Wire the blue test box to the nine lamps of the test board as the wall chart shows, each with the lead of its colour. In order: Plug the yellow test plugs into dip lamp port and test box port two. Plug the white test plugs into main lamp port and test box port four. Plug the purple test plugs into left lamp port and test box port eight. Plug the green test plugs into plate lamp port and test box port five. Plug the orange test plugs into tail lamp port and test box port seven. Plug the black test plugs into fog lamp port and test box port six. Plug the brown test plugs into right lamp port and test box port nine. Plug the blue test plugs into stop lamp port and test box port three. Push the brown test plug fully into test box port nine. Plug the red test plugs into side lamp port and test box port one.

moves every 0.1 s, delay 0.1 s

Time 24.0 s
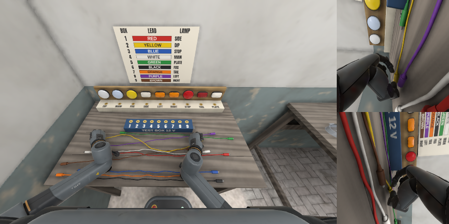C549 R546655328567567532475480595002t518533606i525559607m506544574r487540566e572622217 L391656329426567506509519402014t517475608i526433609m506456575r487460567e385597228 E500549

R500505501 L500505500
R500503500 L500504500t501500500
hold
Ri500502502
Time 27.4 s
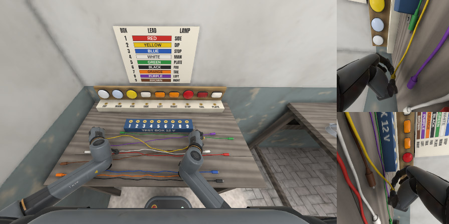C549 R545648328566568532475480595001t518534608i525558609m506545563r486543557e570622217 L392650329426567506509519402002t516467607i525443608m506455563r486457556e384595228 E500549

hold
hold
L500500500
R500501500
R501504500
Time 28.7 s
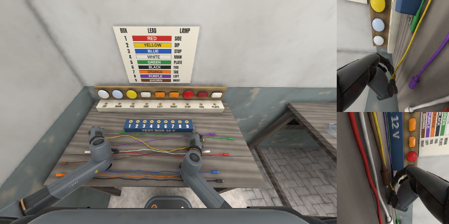C549 R546656328567567532475480595001t518534608i525558609m506545563r486543557e572622218 L392649329426567506509519402002t517467607i525443608m506455563r486457556e384595228 E500549

Rt501508496i499492495m500500501
Rt501510495i499490494 L500500501
Rt501511495i499489494
Rt502513494i499488493
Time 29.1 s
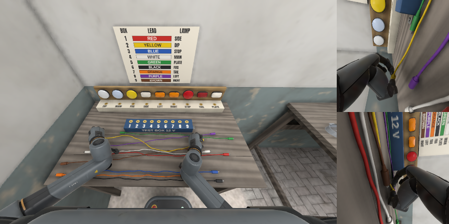C549 R546656329567567532475480595001t517534607i525558609m506545563r486543557e572622218 L392649329426567506509519402002t517467607i525443608m506455563r486457556e384595229 E500549

Rt502512494i499489494
Rt502504498i500496498
Rt501499500i500501500
Rt501498500
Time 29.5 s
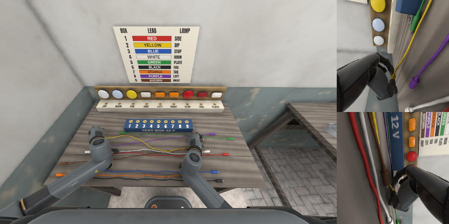C549 R546656329566567532475480595001t517534608i525558609m506545564r486543557e572622218 L392649329426567506509519402002t517467607i525443608m506455563r486457556e384595229 E500549

Rt500497500i500503500
Rt500497500i500503501
Rt500496500i500505501
Ri500506501
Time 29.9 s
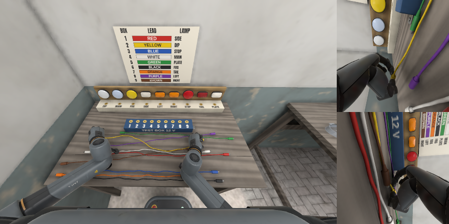C549 R546657329566567532475480595004t517531608i525559608m506545564r486543557e572622218 L392649329426567506509519402002t517467607i525443608m506455563r486457556e384595229 E500549

hold
Ri500505501
hold
R501502500i500503502
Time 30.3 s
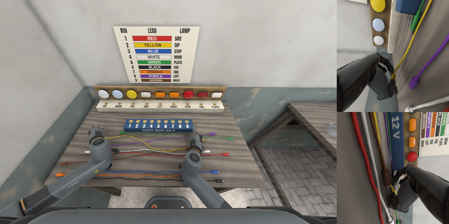C549 R546657329566567532475480595008t517530607i526564608m506545564r486543557e572622218 L392649329426567506509519402002t517467607i525443608m506455563r486457556e384595229 E500549

R503502501
R505503502t501498501i500501502
R507504503
R506504502
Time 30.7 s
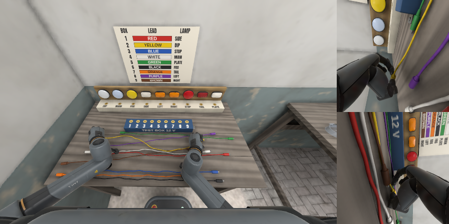C549 R547657329566567532474480595009t517529607i526565609m506545564r486543557e573622218 L392649329426567507509519402002t517467607i525443608m506455563r486457556e384595229 E500549

hold
Ri500500502
Rt501499501
Rt501501501i500499501m500499511r500497510
Rt501504500i500495500 Lt502493497i499505498
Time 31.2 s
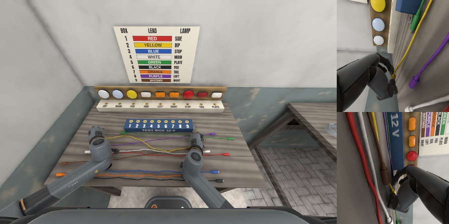C549 R548656330566568533475479594009t517529608i525564609m506545564r486543557e573622218 L392649329426567506509519402002t517467607i525443608m506455563r486457556e384595229 E500549

Rt500504500
Ri499495500
Rt500502500i500495500
Rt500502500i499495500
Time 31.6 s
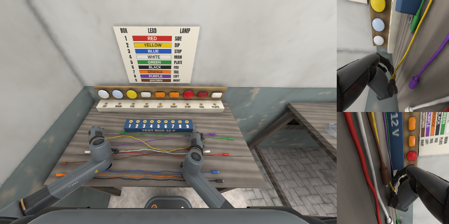C549 R548656330566568533475479594003t517532608i525561609m506544574r487540566e573622218 L392649329426567506509519402002t516467607i525443609m506455563r486457556e384595229 E500549

Rt500502500
Rt501500499i500498499
Rt501506496i499493496m500500498r500500498
Rt502512494i499488493m500500497r500500497
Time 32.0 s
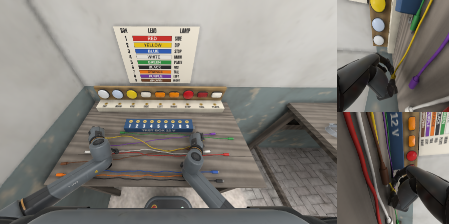C549 R548656330566567533475479594002t517533608i525559609m506544574r487540566e573622218 L392649329426567506509519402002t516467607i525443609m506455563r486457556e384595229 E500549

Rt502513494i499487493
R502501498t502513494i499486493m500500497r500500497
R501498498m500500497r500500497
R500493499m500500497
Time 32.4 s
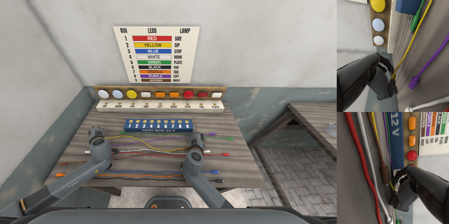C549 R548656329566568532475480595000t516535606i525558609m506544571r487540563e573622218 L392649329426567506509519402002t516467607i525443609m506455563r486457556e384595229 E500549

R499488499t503509496i499489494m500500497r500500497
R498485499t503505498i499493496m500500497
R497484499m500500497r500501497
R498487499m500500497
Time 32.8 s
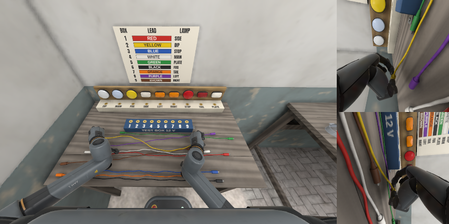C549 R547651329566568532475480595000t516534607i525558609m506544567r487540559e572622217 L392649329426567506509519402002t516467607i525443609m506455563r486457556e384595228 E500549

R499491499r500501498
R499495500
Rt502505498m500501498r500501499
hold
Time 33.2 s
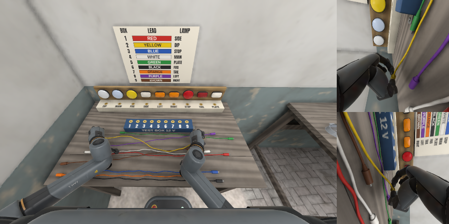C549 R547648329566568532475480595000t517534607i525558609m506544564r487541557e572622217 L392649329426567506509519402002t516467607i525443609m506455563r486457556e384595228 E500549

hold
R497494501498499502500t502506497i499492495r500501500 L499494501501499498500t503492496i500506497
R493487503496498505500t502508497i499490494 L497487503503497495500t503491496i500508496
R489480505493497508500 L495479505505494491500
